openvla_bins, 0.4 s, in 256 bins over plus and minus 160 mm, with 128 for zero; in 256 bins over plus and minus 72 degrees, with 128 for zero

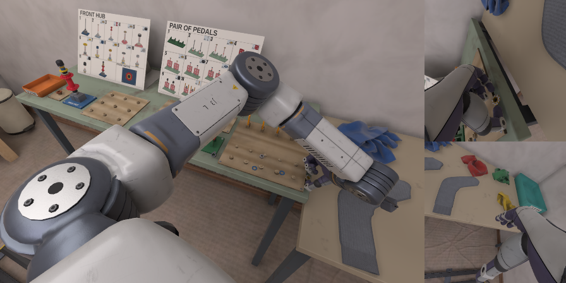R 574 304 96, 0 70 72, 74 -49 47, 96, tips 15 -12 123, 21 106 124, 4 106 125, -13 107 122, -28 104 102. L 289 112 643, -46 46 76, -40 66 -64, 17, tips 17 -25 106, 17 -69 108, 6 -44 74, -10 -40 66, -21 -39 60. Base. Head 47 46. Camera 534, 0 -70 -72

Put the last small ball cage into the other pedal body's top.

128 128 128 128 128 128 255 128 128 128 128 128 128 128 128 128 128 128 128 128 128 128 128 128 128 128 128 128 24 129 124 128 129 132 128 128 128 128 128 128 128 128 128 128 128 128 128 128 128
